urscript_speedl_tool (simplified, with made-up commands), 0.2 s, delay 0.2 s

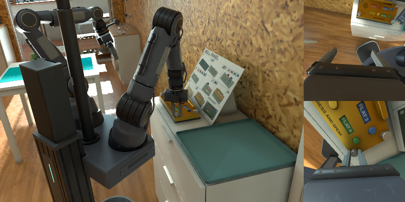R 82 630 1181, 0 100 0, 97 0 -23, 22. L -225 369 1387, 29 95 10, 32 0 -95, 110. Base. Camera 1493, -3 43 90, 100 7 0

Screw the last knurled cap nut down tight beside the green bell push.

right: speedl(in_tool([-0.004, 0.002, 0.001, 0.00, 0.00, 2.24]), a=5)
right: rq_move(254)
left: speedl(in_tool([0.000, 0.000, 0.000, 0.00, 0.00, 0.00]), a=5)
left: rq_move(0)
set_base([0.000, 0.000, 0.00])
